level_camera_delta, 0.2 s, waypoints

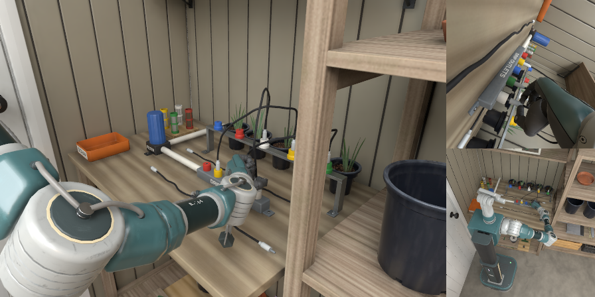R 84 396 706, 73 26 64, -65 -2 76, 0, tips 17 37 106, 19 53 107, 6 43 71, -10 40 63, -21 39 57. Base. Camera 480, -1 41 91, 100 2 0

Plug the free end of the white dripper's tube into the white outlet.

R499500500500500500500t504524482i506477481m500500498r500500498l501501498 B500500500
